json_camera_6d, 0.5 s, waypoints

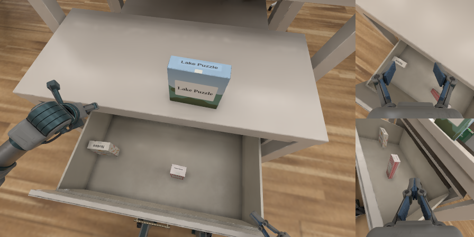R 280 355 585, -56 -55 62, 56 -80 -21, 0. L -355 -29 606, -20 -13 97, 92 -37 14, 86. Base. Camera 1111, 0 -42 -91
{"right": {"position": [0.280, 0.355, 0.585], "rotation": [-0.610, -0.232, -0.758, 0.560, -0.803, -0.205], "gripper": 0.000}, "left": {"position": [-0.355, -0.029, 0.606], "rotation": [-0.339, -0.920, -0.194, 0.919, -0.368, 0.142], "gripper": 0.086}, "base": [0.000, 0.000, 0.000]}

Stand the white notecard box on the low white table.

{"right": {"position": [0.286, 0.455, 0.574], "rotation": [-0.688, -0.321, -0.651, 0.490, -0.867, -0.091], "gripper": 0.000}, "left": {"position": [-0.389, 0.038, 0.672], "rotation": [-0.595, -0.752, -0.284, 0.712, -0.657, 0.248], "gripper": 0.086}, "base": [0.000, 0.000, 0.000]}
